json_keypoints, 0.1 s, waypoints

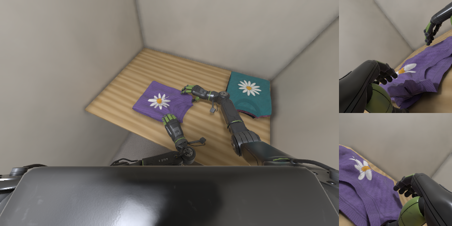R 564 -118 42, 27 60 -75, 31 68 66, 72, tips 15 4 124, 21 90 126, 4 91 125, -13 91 122, -27 91 109. L 374 -13 44, 61 27 -74, -69 -29 -67, 68, tips 15 -5 124, 21 -88 126, 4 -88 125, -12 -89 122, -27 -90 109. Base. Head 0 60. Camera 88 -2 648, 50 0 -87, 0 -100 0
{"right": {"points": [531.5, -189.7, 132.3, 550.1, -149.1, 11.9, 578.9, -86.5, 72.4], "thumb": [15.2, 3.6, 124.0], "index": [21.3, 90.0, 125.9], "middle": [3.8, 90.7, 125.3], "ring": [-12.9, 90.6, 121.7], "little": [-27.1, 91.1, 108.5]}, "left": {"points": [300.2, -45.2, 133.1, 343.5, -25.2, 14.5, 403.9, -0.1, 73.4], "thumb": [15.1, -5.3, 124.5], "index": [21.2, -88.4, 125.7], "middle": [3.6, -88.2, 125.2], "ring": [-12.5, -88.9, 121.9], "little": [-27.1, -90.1, 108.9]}, "base": [0.0, 0.0, 0.000], "head": [-0.001, 1.046]}

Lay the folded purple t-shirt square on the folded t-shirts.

{"right": {"points": [535.4, -177.7, 128.1, 553.3, -138.1, 6.2, 583.6, -72.4, 70.4], "thumb": [15.0, -1.3, 124.0], "index": [21.3, 90.2, 125.9], "middle": [3.7, 90.9, 125.3], "ring": [-12.8, 90.4, 121.7], "little": [-27.3, 92.5, 108.4]}, "left": {"points": [300.1, -44.7, 126.4, 343.4, -24.7, 7.9, 403.6, 0.3, 66.5], "thumb": [15.2, -4.9, 124.5], "index": [21.3, -88.6, 125.7], "middle": [3.7, -88.4, 125.2], "ring": [-12.4, -89.1, 121.9], "little": [-27.7, -90.0, 109.4]}, "base": [0.1, 0.2, 0.000], "head": [-0.003, 1.045]}
